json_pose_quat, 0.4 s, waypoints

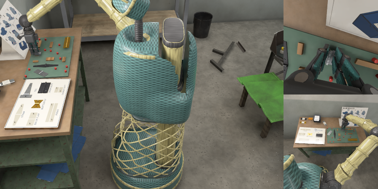R 822 -366 45, -1 0 -100, 15 -99 0, 20. Base. Camera -41 1354 1208, 4 -74 -67, -100 -5 0
{"arm": {"position": [0.822, -0.366, 0.045], "rotation": [0.001, -0.997, -0.075, 0.003], "gripper": 0.020}, "base": [0.000, 0.000, 0.000]}

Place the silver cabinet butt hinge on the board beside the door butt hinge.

{"arm": {"position": [0.822, -0.366, 0.037], "rotation": [0.001, -0.997, -0.075, 0.002], "gripper": 0.010}}
